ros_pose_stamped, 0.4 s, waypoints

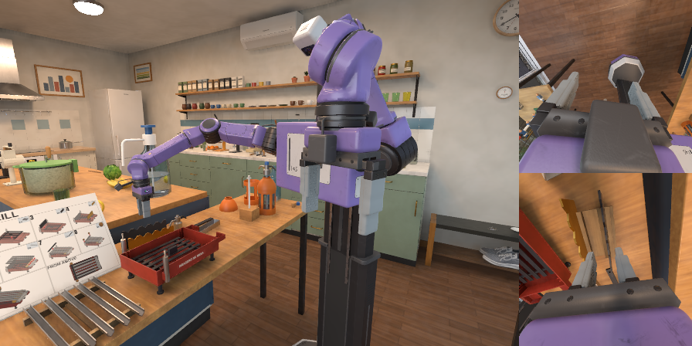R 535 -563 145, -1 1 -100, 21 -98 -1, 36. L 447 380 406, 0 0 -100, 0 -100 0, 94. Base. Camera 748 620 540, -56 -81 -20, -82 57 -1
right_pose: {position: {x: 0.5355, y: -0.5634, z: 0.1453}, orientation: {x: -0.994, y: -0.105, z: 0.003, w: 0.003}}
right_gripper: {position: 0.0356}
left_pose: {position: {x: 0.4468, y: 0.3803, z: 0.4060}, orientation: {x: 1.000, y: 0.000, z: 0.000, w: 0.000}}
left_gripper: {position: 0.0940}
base: {forward: 0.0000, left: 0.0000, turn_left: 0.000}

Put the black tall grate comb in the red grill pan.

right_pose: {position: {x: 0.5431, y: -0.6060, z: 0.1439}, orientation: {x: -0.996, y: -0.092, z: -0.001, w: 0.000}}
left_pose: {position: {x: 0.4470, y: 0.3807, z: 0.4058}, orientation: {x: 1.000, y: 0.000, z: 0.000, w: 0.000}}
base: {forward: 0.0002, left: 0.0000, turn_left: 0.000}
